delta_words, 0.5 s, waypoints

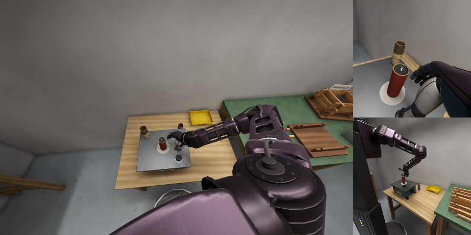R -28 639 290, -32 94 -14, -50 -4 86, 64, tips 12 1 104, 18 77 105, 3 78 105, -11 78 102, -23 77 91. Base. Head -25 53. Camera 929, 0 80 60, 100 0 0

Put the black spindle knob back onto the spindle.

R right 36 down 28 near 48 tipaway 9 ccw 16 tipright 14 open 1t500499500i500501500m500500500r500500500l500502499 B500500500
